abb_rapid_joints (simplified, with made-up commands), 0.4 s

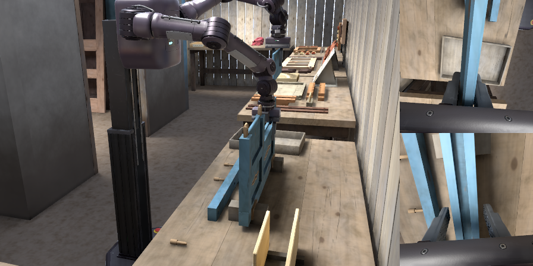R joints 85 -4 -125 59 -58 12 68, 526 10 190, 0 0 -100, 100 -1 0, 52. L joints 130 46 -137 90 -74 27 37, 526 337 449, 0 0 -100, -100 1 0, 18. Torso joints 876. Base. Camera 738 -1518 692, -30 91 -30, 95 30 -3
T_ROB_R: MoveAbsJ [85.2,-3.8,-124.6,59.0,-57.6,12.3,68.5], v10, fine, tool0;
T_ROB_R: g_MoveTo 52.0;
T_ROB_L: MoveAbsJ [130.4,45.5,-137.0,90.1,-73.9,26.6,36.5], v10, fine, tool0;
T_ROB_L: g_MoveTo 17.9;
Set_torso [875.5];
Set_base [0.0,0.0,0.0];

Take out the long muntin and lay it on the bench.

T_ROB_R: MoveAbsJ [85.2,-3.3,-124.4,59.6,-57.2,12.0,68.5], v10, fine, tool0;
T_ROB_R: g_MoveTo 12.8;
T_ROB_L: MoveAbsJ [130.5,45.5,-136.9,90.1,-74.1,26.7,36.5], v10, fine, tool0;
T_ROB_L: g_MoveTo 0.2;
Set_base [-0.1,-0.2,0.0];
